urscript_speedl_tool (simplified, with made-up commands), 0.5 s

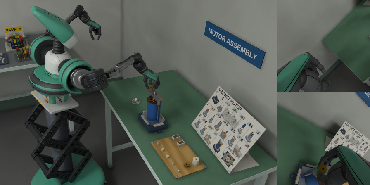R 104 925 1497, -2 100 0, 99 2 10, 17, tips 16 30 124, 24 61 126, 6 63 125, -9 40 59, -21 40 54. L -277 823 1971, -1 100 0, -97 -1 -26, 8, tips 15 -31 124, 15 -63 126, 7 -44 74, -10 -40 66, -22 -39 59. Base. Camera 1161, 2 54 84, 100 -3 0

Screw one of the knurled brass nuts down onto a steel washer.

right: speedl(in_tool([-0.009, 0.003, -0.002, 0.01, 0.00, 2.07]), a=5)
right: rq_move(249)
right: set_thumb([0.000, 0.000, 0.000])
right: set_index([0.000, -0.003, 0.000])
right: set_middle([0.001, 0.002, 0.002])
right: set_ring([-0.002, 0.003, -0.005])
right: set_little([-0.001, 0.003, -0.004])
left: speedl(in_tool([0.000, 0.000, 0.000, 0.00, 0.00, 0.00]), a=5)
left: rq_move(236)
left: set_thumb([0.000, 0.000, 0.000])
left: set_index([0.000, 0.000, 0.000])
left: set_middle([0.000, 0.000, 0.000])
left: set_ring([0.000, 0.000, 0.000])
left: set_little([0.000, 0.000, 0.000])
set_base([0.000, 0.000, 0.000])
